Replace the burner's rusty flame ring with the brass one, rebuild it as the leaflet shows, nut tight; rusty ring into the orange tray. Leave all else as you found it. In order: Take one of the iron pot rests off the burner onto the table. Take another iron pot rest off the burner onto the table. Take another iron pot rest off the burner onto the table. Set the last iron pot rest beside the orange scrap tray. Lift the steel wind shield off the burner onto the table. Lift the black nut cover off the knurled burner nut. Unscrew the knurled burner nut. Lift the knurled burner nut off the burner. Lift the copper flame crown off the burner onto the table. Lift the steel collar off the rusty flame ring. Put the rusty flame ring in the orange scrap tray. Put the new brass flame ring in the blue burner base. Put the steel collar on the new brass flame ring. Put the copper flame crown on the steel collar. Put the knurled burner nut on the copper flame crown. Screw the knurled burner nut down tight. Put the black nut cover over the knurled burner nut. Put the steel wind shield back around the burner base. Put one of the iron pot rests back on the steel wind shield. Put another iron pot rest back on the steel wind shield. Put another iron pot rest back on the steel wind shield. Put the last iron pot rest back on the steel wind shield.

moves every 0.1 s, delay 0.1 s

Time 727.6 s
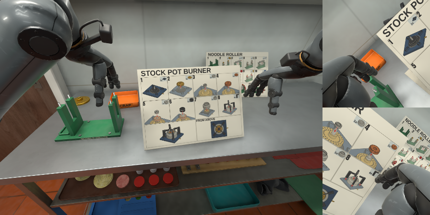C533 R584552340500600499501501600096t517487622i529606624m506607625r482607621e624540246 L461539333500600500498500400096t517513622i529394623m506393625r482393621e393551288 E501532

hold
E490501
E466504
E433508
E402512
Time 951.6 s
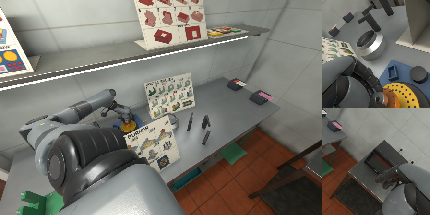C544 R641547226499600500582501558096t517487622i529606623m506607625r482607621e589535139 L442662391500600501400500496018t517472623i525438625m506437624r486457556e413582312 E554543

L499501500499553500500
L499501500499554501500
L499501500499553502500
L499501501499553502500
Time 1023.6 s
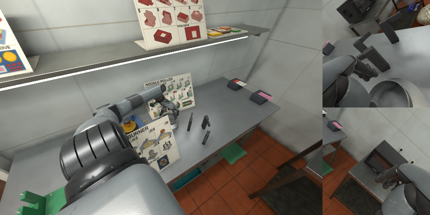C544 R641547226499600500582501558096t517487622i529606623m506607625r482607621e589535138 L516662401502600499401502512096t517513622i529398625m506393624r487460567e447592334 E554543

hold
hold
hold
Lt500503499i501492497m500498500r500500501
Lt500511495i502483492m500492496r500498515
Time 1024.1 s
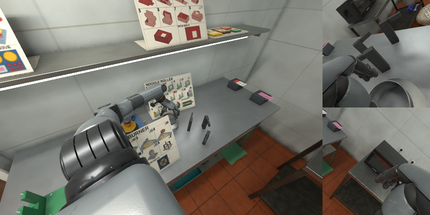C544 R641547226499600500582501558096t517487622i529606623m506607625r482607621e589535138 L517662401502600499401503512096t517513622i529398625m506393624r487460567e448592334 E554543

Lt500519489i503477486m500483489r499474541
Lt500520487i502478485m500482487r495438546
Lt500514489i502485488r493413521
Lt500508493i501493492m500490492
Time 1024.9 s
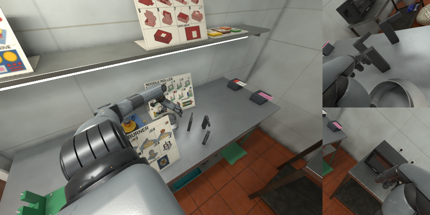C544 R641547226499600500582501558096t517487622i529606623m506607625r482607621e589535138 L517662401502600499401503512096t516536606i532371607m506369608r480371605e448592334 E554543

L499511500501500499500m500505505r500504504
L500517501t500496505i500504503m500505504r500504504
L501520501t500496505i499504504m500504504r500505504
L501516500t500496505i499504504m500506504r501505504
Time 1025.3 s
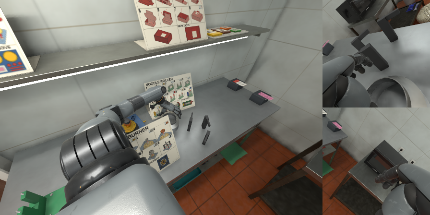C544 R641547226499600500582501558096t517487622i529606623m506607625r482607621e589535138 L517669402504600500401503512096t517530613i531377612m506377614r480376610e451595334 E554543

L500511499t500496503i500504503m500505504r501506504
L500505500t500497502i499506504m500505504r501505504
Lt500497501i499506504m500505503r501505504
Lm500506504r500505503
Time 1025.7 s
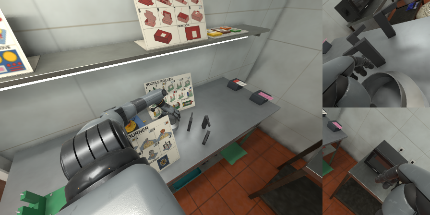C544 R641547226499600500582501558096t517487622i529606623m506607625r482607621e589535138 L517672401503600500401503512096t517526616i530382616m506383619r481382615e453596333 E554543

Li499505503m500506503r501506503
Lt500499500i499505503m500505503r501506503
Lt500497501i499505503m500505503
Lt500495502i500504503m500505503r500503502
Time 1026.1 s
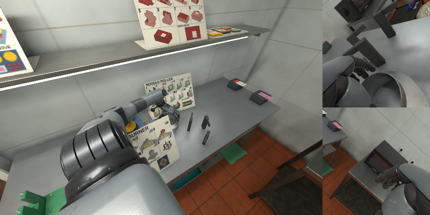C544 R641547226499600500582501558096t517487622i529606623m506607625r482607621e589535138 L517672401503600500401503512096t517524616i530387620m506388622r482389618e452596333 E554543

Li500504503m500505502r500503502
Li499505503m500501500r500504502
L499500500t500495503i499507503m500500499r500504502
Lt500495503i499507502r500504501
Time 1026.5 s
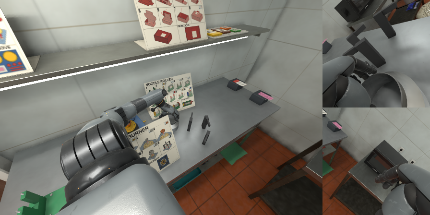C544 R641547226499600500582501558096t517487622i529606623m506607625r482607621e589535138 L517671401503600500401503512096t517519619i529393623m506391624r482393621e452596333 E554543

Lt500495503i500501500r501506500
Lt500494503
Lt500498501i500503501m500499500r500504500
Lt500487503i499511503m500503501
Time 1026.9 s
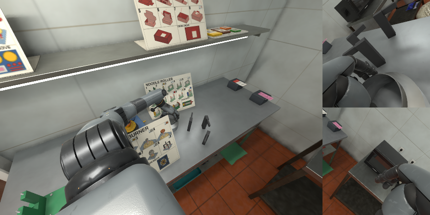C544 R641547226499600500582501558096t517487622i529606623m506607625r482607621e589535138 L517671401503600500401503512096t517514621i529395623m506391623r482398621e452596333 E554543

Lt500474504i499518504m500507501r500504501
Lt500464505i498522504m500510502r500506501
Lm500508501
Lt501467506
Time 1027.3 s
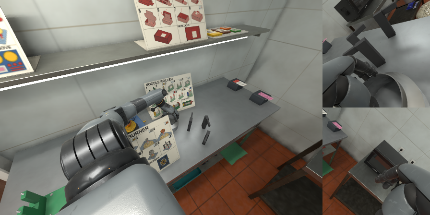C544 R641547226499600500582501558096t517487622i529606623m506607625r482607621e589535139 L516671402503600500401503512096t517512622i529397624m506393624r483399621e452595334 E554543

Lt501467504m500508501
hold
hold
L500496500
L500491500
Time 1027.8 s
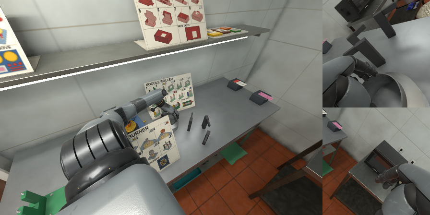C544 R641547226499600500582501558096t517487622i529606623m506607625r482607621e589535138 L517671401503600500401503512096t517511622i529397624m506393624r483399621e452595333 E554543

L501482501
L501475500e488488503
L500466499
L499461499
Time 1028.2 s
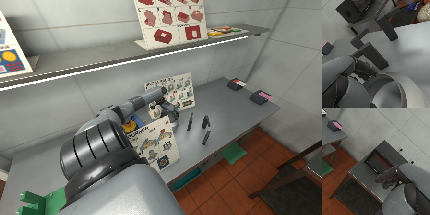C544 R641547226499600500582501558096t517487622i529606623m506607625r482607621e589535138 L517661401503600500401503512096t517511622i529397624m506393624r483399621e447591334 E554543

L500459499
L499461500
L495465499
L489471497
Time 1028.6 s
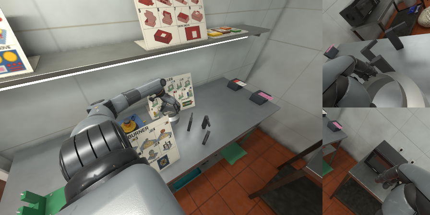C544 R641547226499600500582501558096t517487622i529606623m506607625r482607621e589535138 L515645401503600500401503512096t517511622i529397624m506393624r483399621e440585334 E554543

L480478496
L472485495
L464492493
L459497492e475491486
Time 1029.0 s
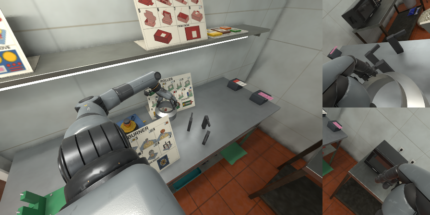C544 R641547226499600500582501558096t517487622i529606623m506607625r482607621e589535138 L503638399504600500401504512096t517511622i529397624m506393624r483399621e431581331 E554543

L458499492t503467504i499521504r500506501e477492485
L458499492e479494484
L458499492
L458499492
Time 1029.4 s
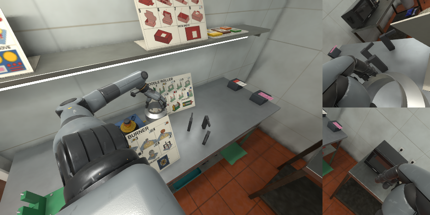C544 R641547226499600500582501558096t517487622i529606623m506607625r482607621e589535138 L487638396504600501401504512096t517511622i529396624m506393624r483399621e421578323 E554543

L458499492
L457499492
L457499492
L457499493e488495487
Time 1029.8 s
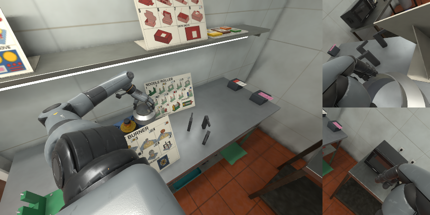C544 R641547226499600500582501558096t517487622i529606623m506607625r482607621e589535138 L468638393504600501401504512096t518511622i529396624m506393624r483399621e414578315 E554543

L458499493e489493489
L458499492
L459500492
L463504493t501467503i499521503m500509501r500506501
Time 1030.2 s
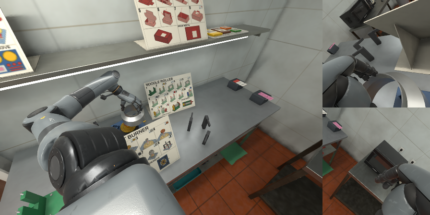C544 R641547226499600500582501558096t517487622i529606623m506607625r482607621e589535138 L449639390504600500401504511096t518511622i529396624m506393624r483399621e410576310 E554543

L477518495
L491533498
L499540501
L501540501e511513508
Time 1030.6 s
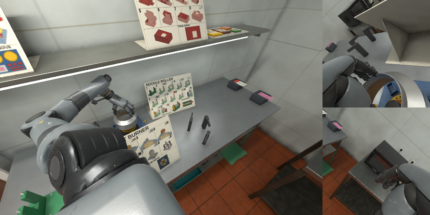C544 R641547226499600500582501558096t517487622i529606623m506607625r482607621e589535138 L441649389504600500401504512096t517512622i529397624m506393624r483399621e413581311 E554543

L501532500
L500521499
L500510499
hold
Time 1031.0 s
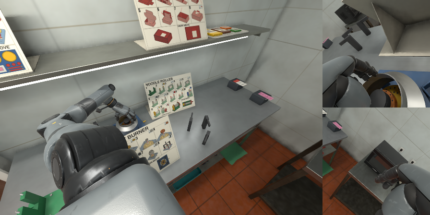C544 R641547226499600500582501558096t517487622i529606623m506607625r482607621e589535138 L441662389504600500401504512096t517512622i529397624m506393624r483399621e416585312 E554543

hold
hold
L502503499502501500500
L503507498504501500500
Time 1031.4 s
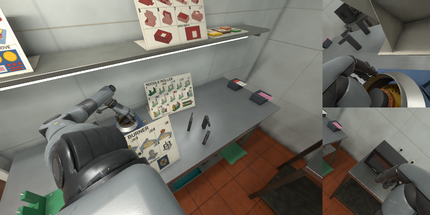C544 R641547226499600500582501558096t517487622i529606623m506607625r482607621e589535138 L441663389503600501401503512096t517512622i529397624m506393624r483399621e416586312 E554543

L503508498503500501500
L501507499
L500507499501500500500
L500506500t500467504i499520504r500506501
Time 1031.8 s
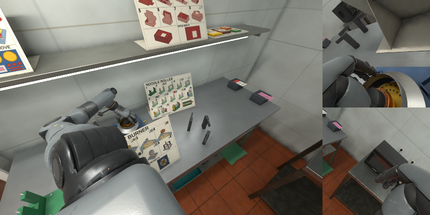C544 R641547226499600500582501558096t517487622i529606623m506607625r482607621e589535138 L442667389503600504401502512096t517512622i529397624m506393624r483399621e417588311 E554543

hold
hold
Lt501475504i500515503m500506501r500504501
Lt501492502i500505501m500502500r500501500
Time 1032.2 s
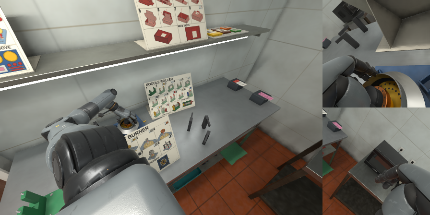C544 R641547226499600500582501558096t517487622i529606623m506607625r482607621e589535138 L442668389504600504401503512096t516512622i529397624m506393624r483399621e417588312 E554543

Lt501500500i500499500m500499500r500499500
Lt501501500i500499500m500499500r500499500
Lt500501500i500498500m500498500r500498500
L500498499t500501499i500499499m500497499r500497500
L500493500t500504498i500496498m500495497r499494499
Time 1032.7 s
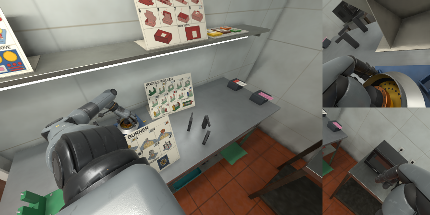C544 R641547226499600500582501558096t517487622i529606623m506607625r482607621e589535138 L442668389503600504401503512096t517515621i529395624m506392624r482397621e417588311 E554543

L500487500t500508495i501489493m500491494r499489496
L500485500t500509496i502485491m500490494r499488494
L500487500i501490494m500494497r499491495
L500492500m500499500
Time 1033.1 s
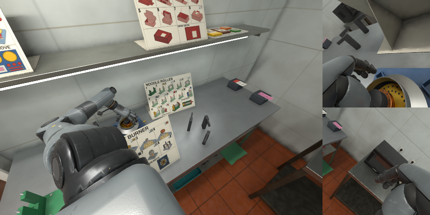C544 R641547226499600500582501558096t517487622i529606623m506607625r482607621e589535138 L442662389503600505401502512096t517524617i530383617m506381618r481384616e414585310 E554543

Lt500501499
L500500500i500501500
Lt500499500i500501500
hold
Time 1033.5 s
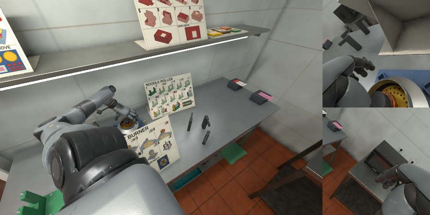C544 R641547226499600500582501558096t517487622i529606623m506607625r482607621e589535138 L442661389503600505401502512096t517524616i530384617m506382619r481383615e414585310 E554543

Lt500498501i500501501r500501500
Lt500496503i499505504m500503502r502522504
Lt500492504i499509506m500507504r505560492
Lt500491504i499510505m500509505r506572464
Lt500492503i499507503m500508504r504552452
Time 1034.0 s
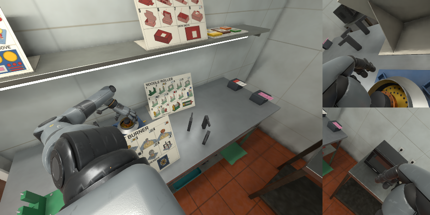C544 R641547226499600500582501558096t517487622i529606623m506607625r482607621e589535138 L442661389503600505401502512096t517517620i529391622m506388622r486439608e414585310 E554543

Lr501521460
hold
Lr500501494
Lr500500497
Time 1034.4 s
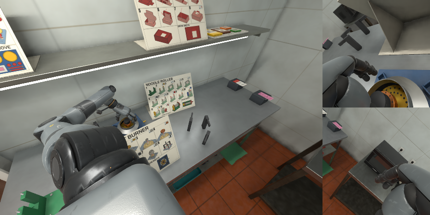C544 R641547226499600500582501558096t517487622i529606623m506607625r482607621e589535138 L442661389503600505401502512096t517513622i529394623m506393624r487460569e414585310 E554543

hold
hold
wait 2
L499491500
L498483500
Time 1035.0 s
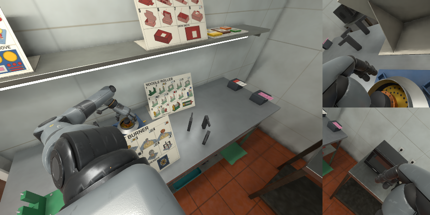C544 R641547226499600500582501558096t517487622i529606623m506607625r482607621e589535138 L441660388503600504401502512096t517513622i529394623m506393624r487459567e414585310 E554543

L493480499500497500500
L486482498501492500500
L477489497501488501500e487491483
L470496496501485501500e488492481
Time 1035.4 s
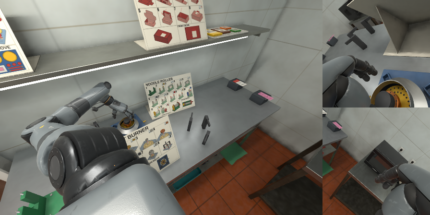C544 R641547226499600500582501558096t517487622i529606623m506607625r482607621e589535138 L435653388501600506400501501096t517513622i529394623m506393624r487459567e409581305 E554543

L467499495502483501500
L466500496502483501500
L466500496502483501500
L466500495502483501500
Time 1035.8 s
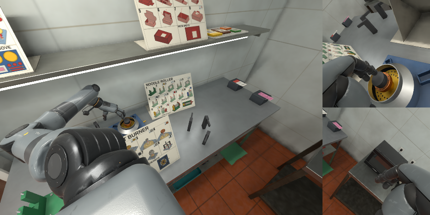C544 R641547226499600500582501558096t517487622i529606623m506607625r482607621e589535138 L420653386498600508403500475096t517513622i529394623m506393624r487459567e405580296 E554543

L466500495502483501500
L466500496502483501500
L467499496502483502500e497504482
L466499496502483502500e499507482
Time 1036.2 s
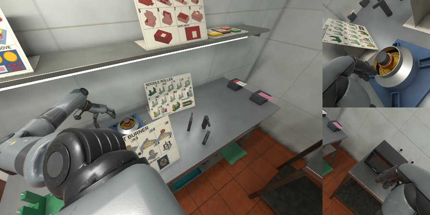C544 R641547226499600500582501558096t517487622i529606623m506607625r482607621e589535138 L405652385494599510413500451096t517513622i529394623m506393624r487459567e403580288 E554543

L468500496502484501500e503512484
L471501496502485501500e504512488
L480505497501489501500
L489507499501494501500
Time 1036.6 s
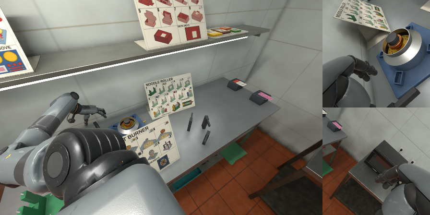C544 R641547226499600500582501558096t517487622i529606623m506607625r482607621e589535138 L392654383491599510426500432096t517513622i529394623m506393624r487459567e404585283 E554543

L495505500
hold
hold
hold
hold
